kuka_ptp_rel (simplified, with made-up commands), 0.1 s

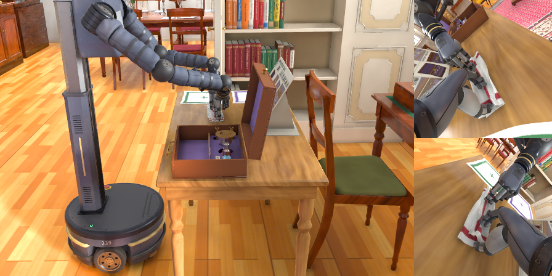R joints 50 11 -63 46 88 -62 -77, 567 -30 19, 0 0 -100, -6 100 0, 45, tips 15 17 125, 23 77 125, 6 77 125, -10 40 66, -21 39 60. L joints 33 20 -35 65 68 -72 -73, 540 128 20, 0 0 -100, -7 100 0, 45, tips 15 -17 124, 24 -77 126, 6 -77 125, -10 -40 66, -22 -39 60. Torso joints 770. Base. Camera 500 -2034 742, 0 92 -39, 100 -1 -2

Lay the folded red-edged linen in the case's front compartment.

R: PTP_REL {A1 -0.02, A2 -0.23, A3 0.04, A4 -0.48, A5 0.04, A6 0.06, A7 -0.32}
R: GRIP(45.2)
L: PTP_REL {A1 0.04, A2 -0.12, A3 -0.01, A4 -0.37, A5 0.01, A6 0.12, A7 -0.25}
L: GRIP(44.9)
